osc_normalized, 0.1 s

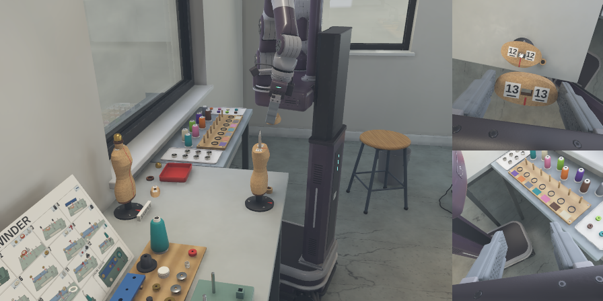R 232 -374 343, 21 73 -65, 96 -28 -2, 60. L -88 506 335, 20 6 -98, 31 -95 0, 85. Base. Camera -556 1642 756, 45 -79 -41, -88 -48 -3

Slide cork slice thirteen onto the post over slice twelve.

[0.000, 0.000, 0.000, 0.000, 0.000, 0.000, -0.29, 0.014, 0.021, -0.010, -0.004, -0.010, -0.003, -0.59, 0.000, 0.000, 0.000]
